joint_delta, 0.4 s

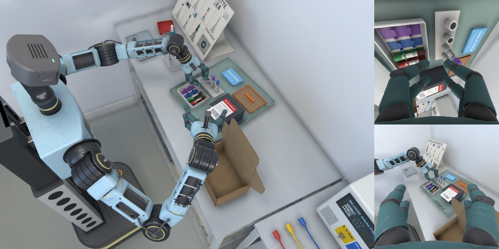R joints 25 47 18 118 96 -85 74, 477 -253 329, 55 74 -39, 78 -62 -6, 112, tips 19 -66 131, 19 66 131, -19 66 131, -19 -66 131. L joints 67 13 -53 63 -120 73 36, 660 30 107, 36 -38 -85, 93 5 37, 26, tips 19 21 131, 19 -21 131, -19 -21 131, -19 20 131. Torso joints 636. Base. Camera 139 -682 1174, 27 43 -86, 85 -53 0

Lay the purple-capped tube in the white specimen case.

L421532585549461414823501t500501500i500499499m500500500r500500500 B500500500
